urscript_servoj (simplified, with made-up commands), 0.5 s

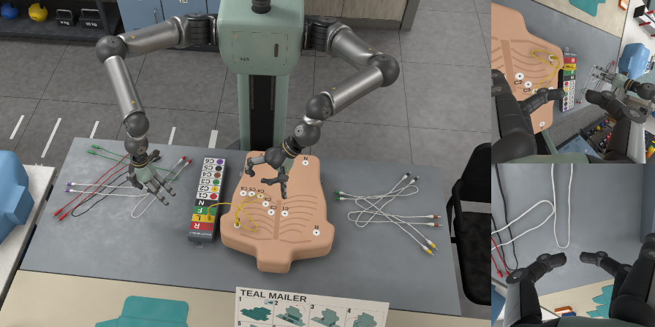R joints 115 48 -128 90 -67 10 61, 596 -376 113, 12 -4 -99, 35 94 1, 18, tips 0 -19 129, 23 102 129, 0 17 131, -23 103 129. L joints 111 32 -98 84 -54 27 -113, 656 28 313, 19 -60 -78, -5 -80 60, 29, tips 0 27 128, 23 -101 130, 0 -19 131, -23 -103 129. Torso joints 680. Base. Camera 1519 91 1571, -59 -7 -81, -9 100 -2
right: servoj([2.0030, 0.8374, -2.2397, 1.5718, -1.1608, 0.1788, 1.0659])
right: rq_move(218)
right: set_thumb([0.000, -0.019, 0.129])
right: set_index([0.023, 0.102, 0.129])
right: set_middle([0.000, 0.017, 0.131])
right: set_ring([-0.023, 0.103, 0.129])
left: servoj([1.9312, 0.5620, -1.7138, 1.4634, -0.9458, 0.4729, -1.9787])
left: rq_move(197)
left: set_thumb([0.000, 0.027, 0.128])
left: set_index([0.023, -0.101, 0.130])
left: set_middle([0.000, -0.019, 0.131])
left: set_ring([-0.023, -0.103, 0.129])
set_torso([0.680])
set_base([0.000, 0.000, 0.0000])

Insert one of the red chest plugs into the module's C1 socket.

right: servoj([1.9530, 0.8859, -2.2011, 1.5669, -1.1471, 0.1526, 1.1197])
right: set_index([0.023, 0.102, 0.130])
left: servoj([1.9283, 0.5627, -1.7104, 1.4646, -0.9456, 0.4742, -1.9712])
left: rq_move(211)
left: set_thumb([0.000, 0.020, 0.128])
left: set_index([0.023, -0.103, 0.129])
left: set_middle([0.000, -0.016, 0.129])
left: set_ring([-0.023, -0.102, 0.130])
set_base([0.000, 0.000, 0.0001])
